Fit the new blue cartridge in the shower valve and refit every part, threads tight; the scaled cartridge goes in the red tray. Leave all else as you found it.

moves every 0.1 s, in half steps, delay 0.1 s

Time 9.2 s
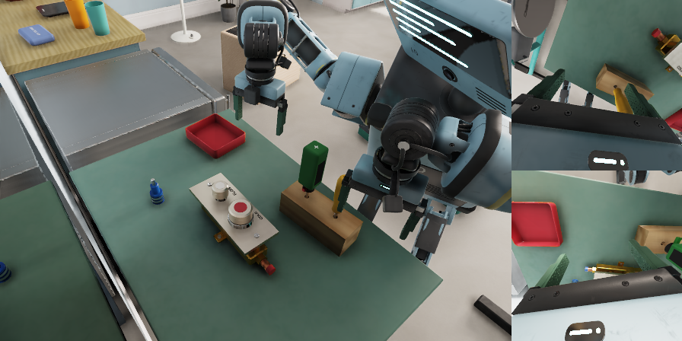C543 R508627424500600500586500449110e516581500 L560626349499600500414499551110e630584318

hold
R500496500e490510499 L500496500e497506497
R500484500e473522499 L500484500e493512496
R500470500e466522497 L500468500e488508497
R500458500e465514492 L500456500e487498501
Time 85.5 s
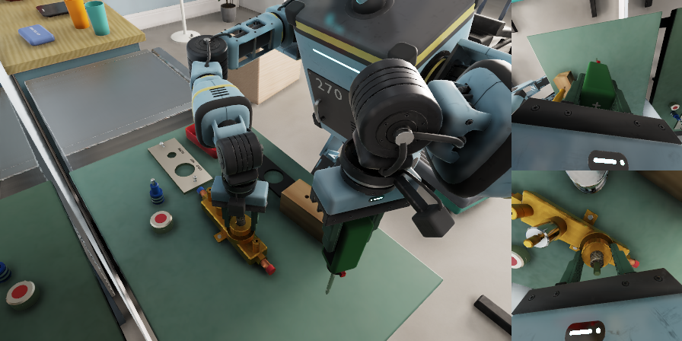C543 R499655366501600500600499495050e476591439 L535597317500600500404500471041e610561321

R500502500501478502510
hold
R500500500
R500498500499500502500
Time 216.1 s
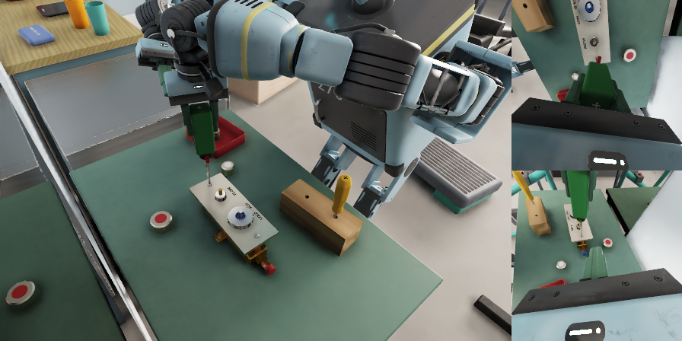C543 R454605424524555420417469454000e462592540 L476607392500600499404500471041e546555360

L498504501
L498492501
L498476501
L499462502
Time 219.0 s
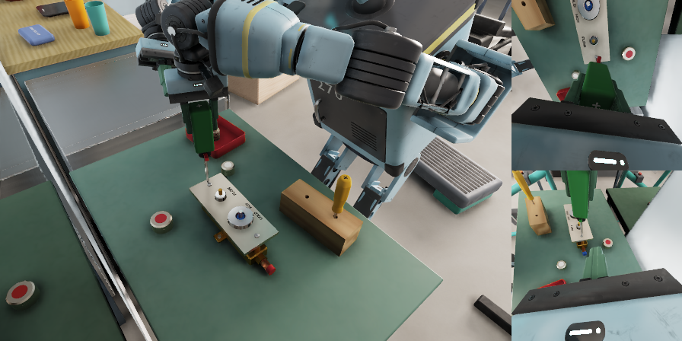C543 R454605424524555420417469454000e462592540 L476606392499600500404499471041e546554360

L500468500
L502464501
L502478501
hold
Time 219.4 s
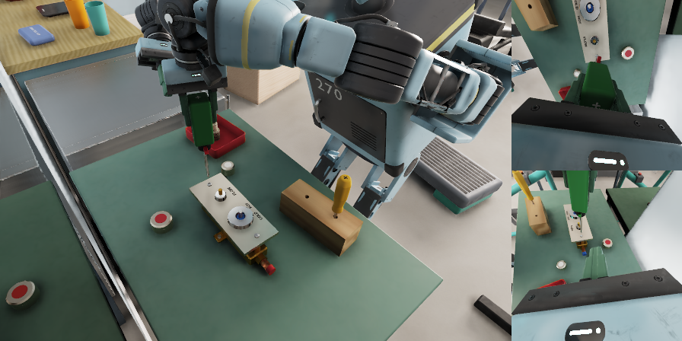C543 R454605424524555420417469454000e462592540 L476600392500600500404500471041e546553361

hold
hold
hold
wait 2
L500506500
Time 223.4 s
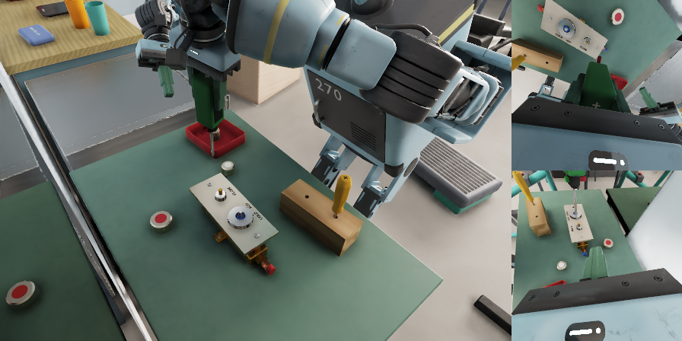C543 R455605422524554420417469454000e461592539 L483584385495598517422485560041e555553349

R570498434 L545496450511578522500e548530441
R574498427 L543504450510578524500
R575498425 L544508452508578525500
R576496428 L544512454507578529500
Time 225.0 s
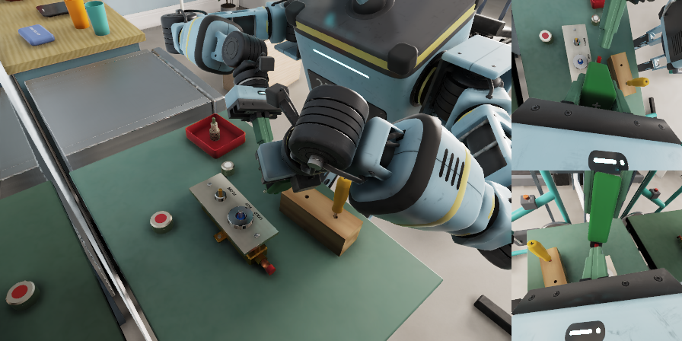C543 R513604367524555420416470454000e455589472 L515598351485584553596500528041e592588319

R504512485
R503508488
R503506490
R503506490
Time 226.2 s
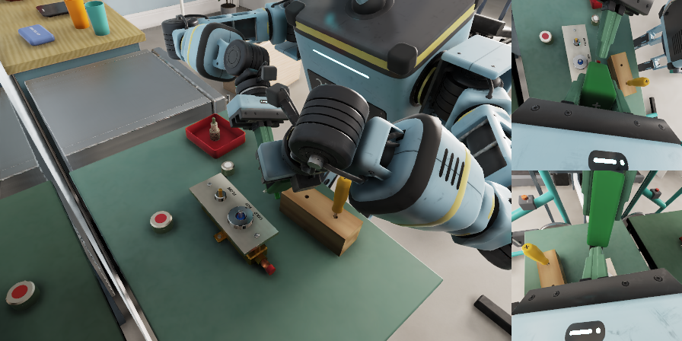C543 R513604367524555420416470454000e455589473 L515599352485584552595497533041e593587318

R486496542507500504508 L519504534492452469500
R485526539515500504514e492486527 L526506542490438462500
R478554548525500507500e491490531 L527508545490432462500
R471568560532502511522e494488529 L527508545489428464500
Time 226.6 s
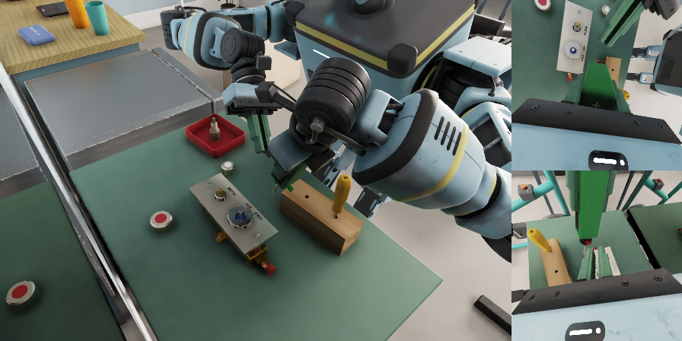C543 R510607375522561424417471452015e453587478 L520600360488590541574481565041e594584318

R469574568536502512500 L529508545486426467500
R468576572536500512512 L528506547486426469500e495462505
R468576572537500510500 L528506547487424472500e490460507
R468576572537500510512 L527506545486422475500e487456511
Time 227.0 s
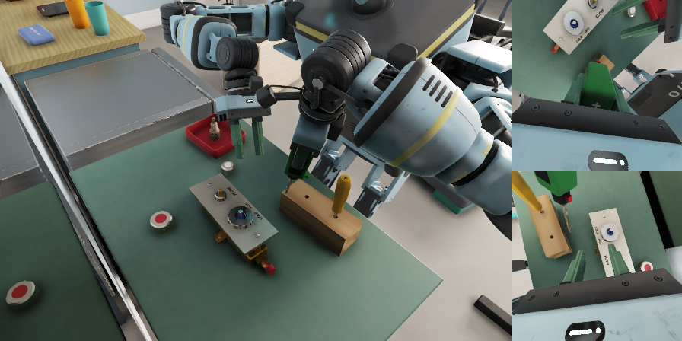C543 R502625392514583446420478445041e451586486 L526603371492597524515477596041e593575319

R469574572539500511500 L527506545485422479500
R469574572539500511500 L529506545484422483500
R468574572537500510500 L527504545481422484500
R468572572537500510500 L526504542483426487500
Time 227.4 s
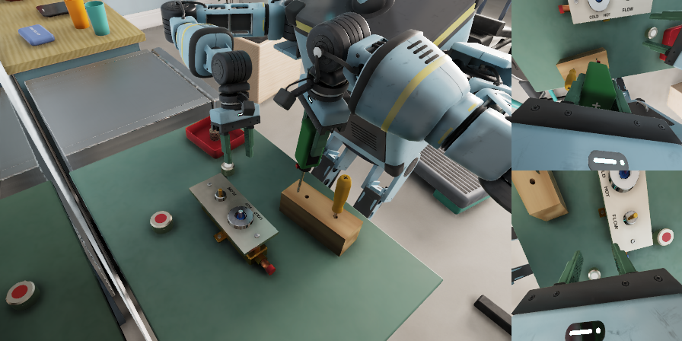C543 R495642408507595471421488440053e451588490 L533604381497600508456491589041e588565323

R468570572537500508500 L519502534486440492500
R471564569535500508500e498506506 L514502523490458497500
R477550554528500506500 L509500511496478499500e495480511
R484534535519500505500 L503498503
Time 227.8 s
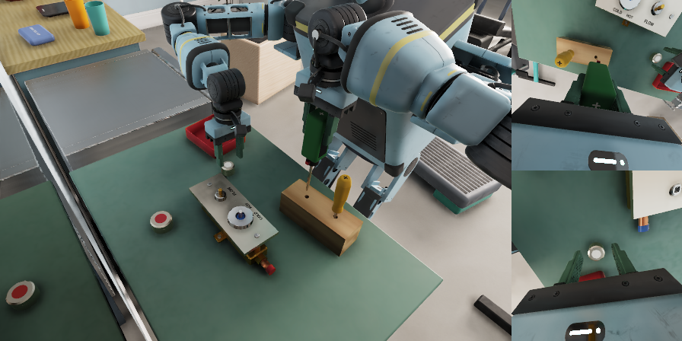C543 R489655421502600494422497438053e451589492 L536605387499600500430499571041e584560326

R493516517510500503500
R498506506504500501500
hold
hold
hold
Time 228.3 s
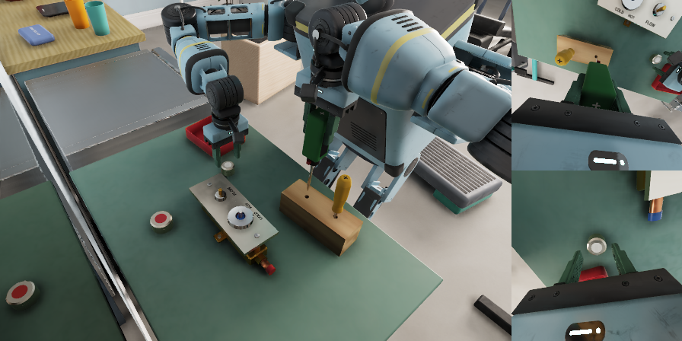C543 R487658425500600500422500438053e451590491 L536605387499600500429499571041e584559326

hold
R501518498 L500512500498500499500
R500536500 L500528500
R500542500 L498536499
R500538500 L500538500
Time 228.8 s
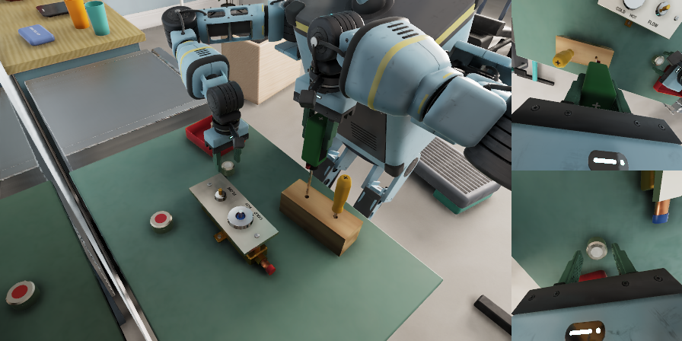C543 R487663424500600500422500438053e451592491 L536609387499600500429500571041e583560326

R500522500 L502540501
L500540500
R500500500 L500540500
L499538502
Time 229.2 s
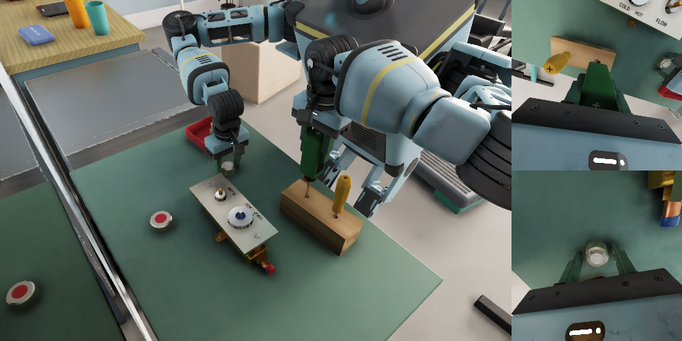C543 R487667424500600500422500438053e451595491 L536620387500600499429500571041e582566325

L500534500
L499528502
L499514502
L499504502
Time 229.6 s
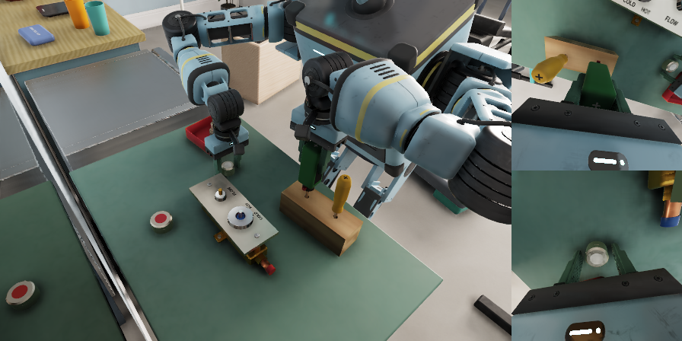C543 R487667424500600500422500438053e451595491 L536626387500600499429500571041e581570324

hold
R499500502500500500474
hold
R500500500
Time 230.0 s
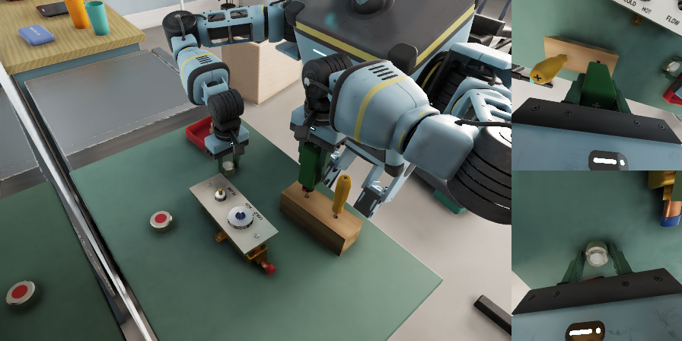C543 R487667424500600500422500438039e451595491 L536626387500600499429501571041e581570324

hold
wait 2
L500500500502500501528
hold
hold
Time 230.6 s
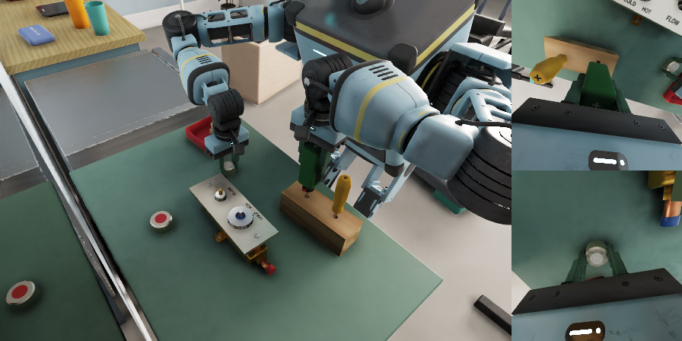C543 R487667424500600500422500438037e451595491 L536626387500600499429500571043e581570324

hold
L500500500
hold
R500488500 L500490500
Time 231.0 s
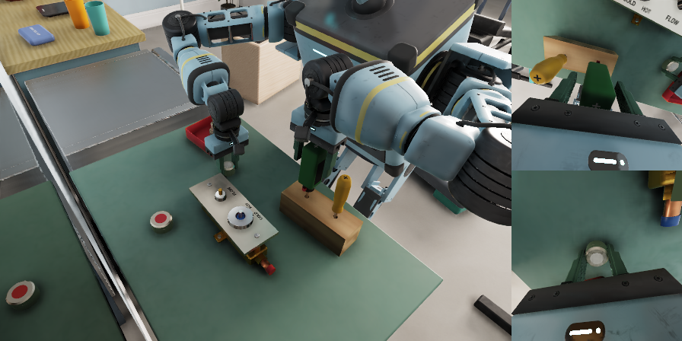C543 R487667424500600500422500438037e451595491 L536626387500600500429500571069e581570324

R501464498 L500472500e503478505
R500440484 L500446500e507464506
R499422465 L500422500
R499418444 L510418486500500500507
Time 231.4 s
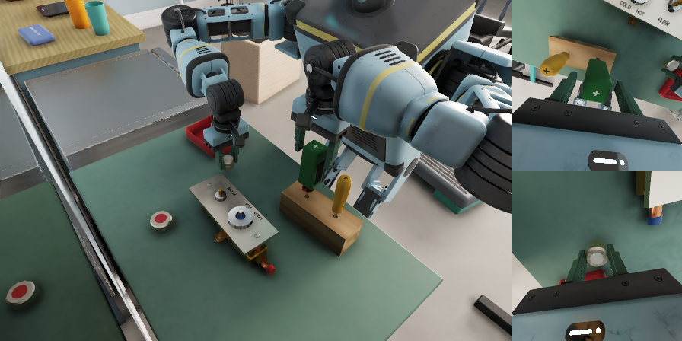C543 R487657422500600500422500438037e451591490 L536617387499600500429500571069e582566325

R500428427 L529430462
R498440412 L548446441500500500512
R498452404 L559462429
R498462402 L563472424501500498510
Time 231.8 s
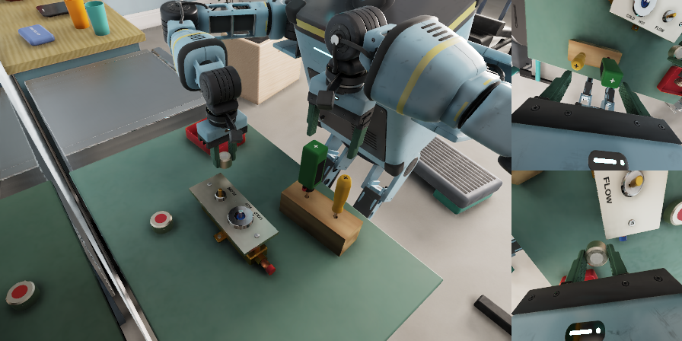C543 R487642405500600501422500438037e454583477 L543603378499600500429499571087e593561323

R497470399 L561476422
R496480412 L561476424498500499509
R498492433 L560478425
R499500460 L551480437500500500504
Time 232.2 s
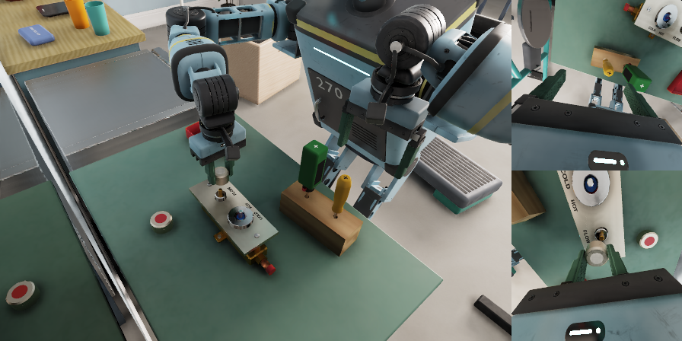C543 R486637383500600501422500438037e463581457 L558597359499600500429500571106e621567319

L535486456
L519492476
R498500501 L507496491499500498500
hold
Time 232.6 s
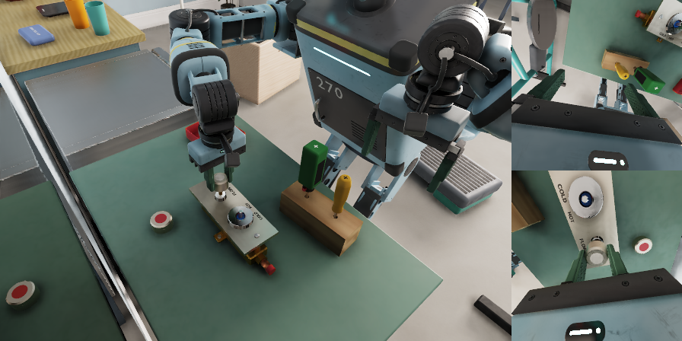C543 R486637382500600500422500438037e463581455 L564595352499600500429499571110e628569320

hold
hold
R502512501
R500524500
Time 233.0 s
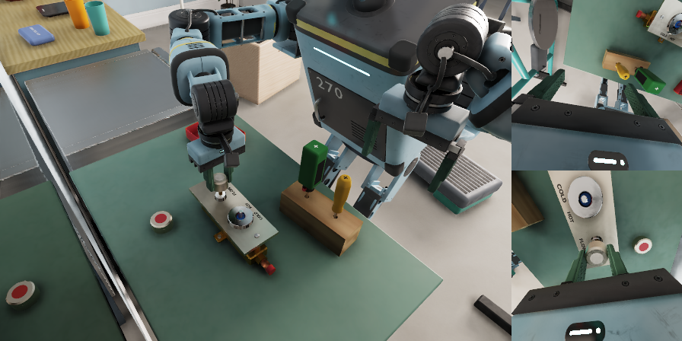C543 R486637381500600500422500438037e463581455 L564595352500600500429500571110e628569320

R500532500
R500530500
R500528500
R500526500
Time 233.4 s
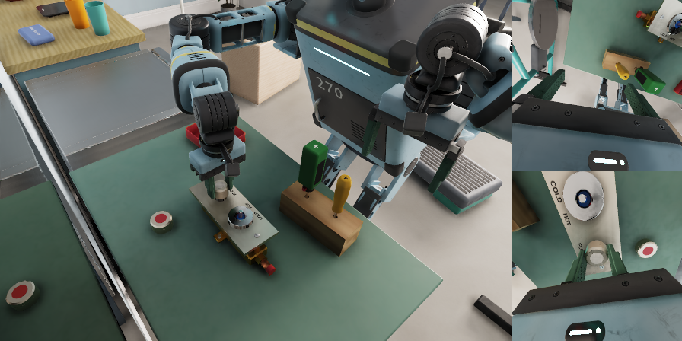C543 R486643381500600500422500438037e463584455 L564595352500600500429500571110e628569320

R500532500
R500536500
R500536500
hold
hold
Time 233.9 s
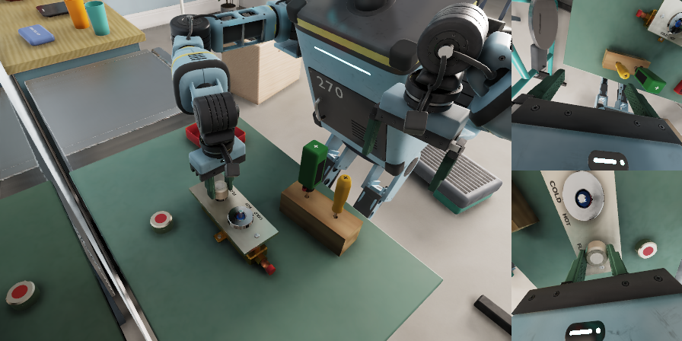C543 R486643381500600500422500438037e464585455 L564595353500600500429500571110e628569320

R500518500
R500504500
R500500500
R500500500500500500517
hold
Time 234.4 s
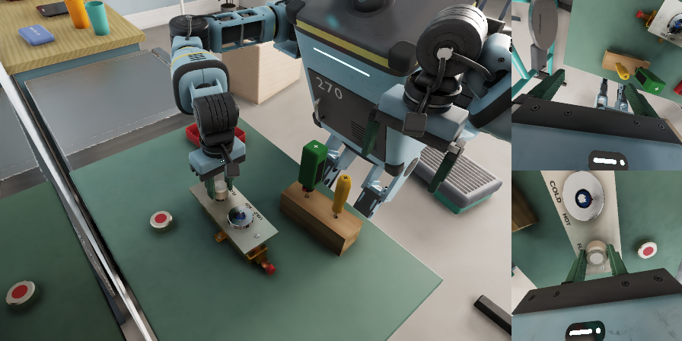C543 R486643381500600500422500438037e463585455 L564595352500600500429500571110e628569320

hold
hold
hold
hold
R500480500e498484499
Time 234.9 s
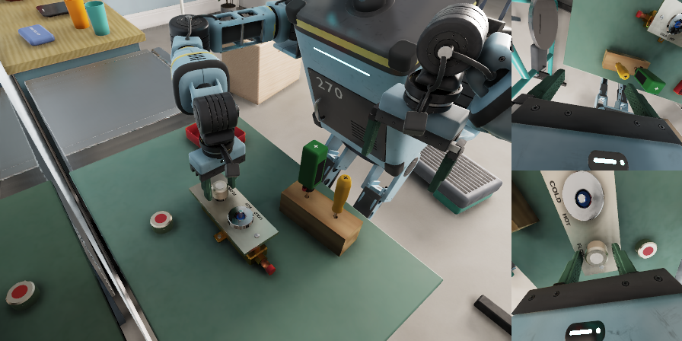C543 R486643381500600500422500438054e463585455 L564595352500600500429500571110e628569320

R498460499e500472500 Le505496504
R492458500500498500500
R478464496500496500506
R450486492501490498500
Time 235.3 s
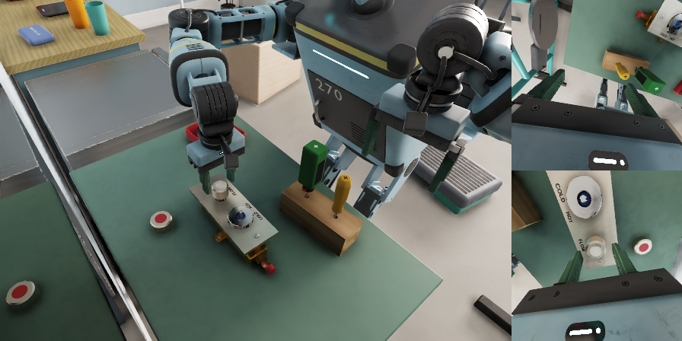C543 R485636381500600500422500437054e463580455 L564595352500600500429500571110e628569320

R423500487501484498505
R410516487500482500500
R408528487500480500504
R413540486500480500500
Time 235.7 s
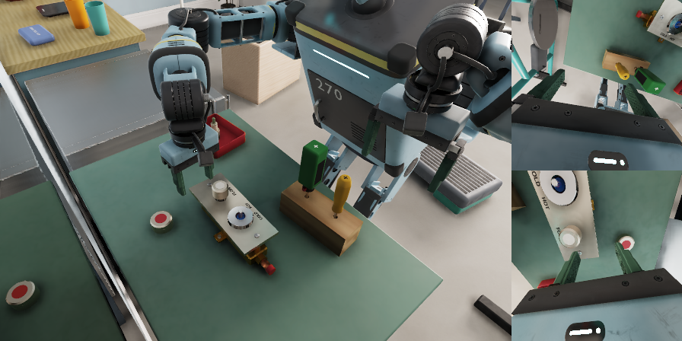C543 R471636379500600500429500430064e463581456 L564595352500600500429500571110e628569320

R421552486499480502500
R437568489499480502500
R451576490500480500500
R472566494500484500500
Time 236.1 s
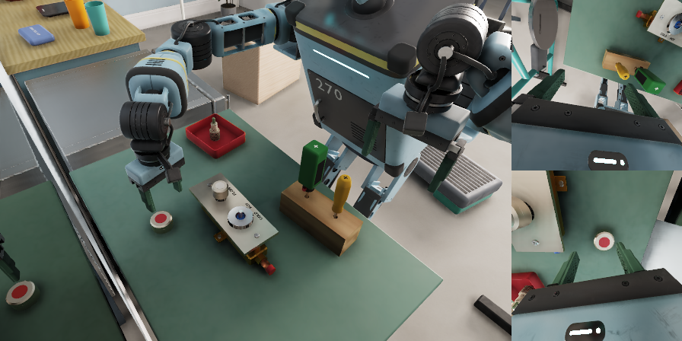C543 R452649375501600500442500419068e466590450 L564595352500600500429500571110e628569320

R490548499499490502500
R498526499499494502500
hold
hold
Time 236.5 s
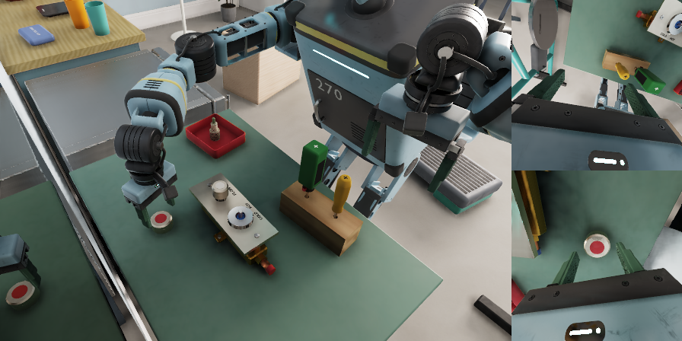C543 R449658375500600500448500415068e467594449 L564595352500600500429500571110e628569320

hold
hold
R500518500
R500536500
R502544501
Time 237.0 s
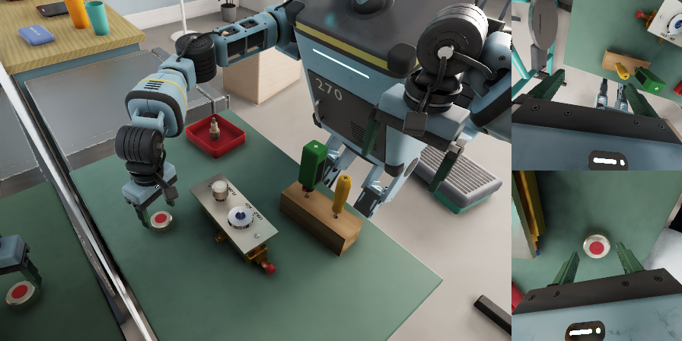C543 R449661375500600500448500415068e468596449 L564595352500600500429500571110e628569320

R500536500
R500522500
hold
hold
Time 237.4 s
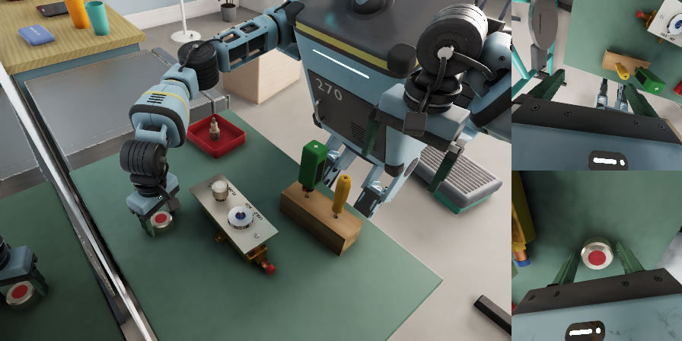C543 R449667375500600500448500415068e469599448 L564595352500600500429500571110e628569320

R500502500500500500473
hold
R500500500
hold
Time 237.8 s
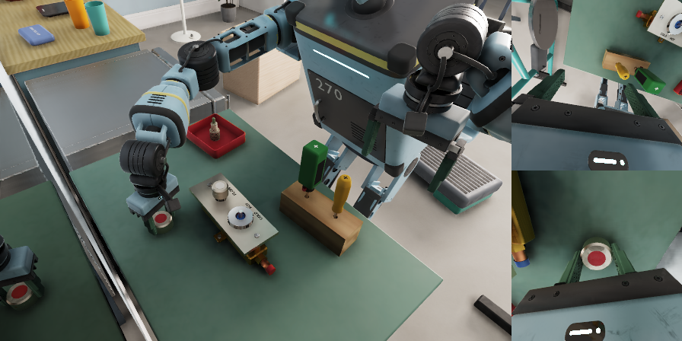C543 R449667375500600500448500415051e469599448 L564595352500600500429500571110e628569320

hold
hold
R500476500500502500500
R504450499500506500500
R513424497500510500500
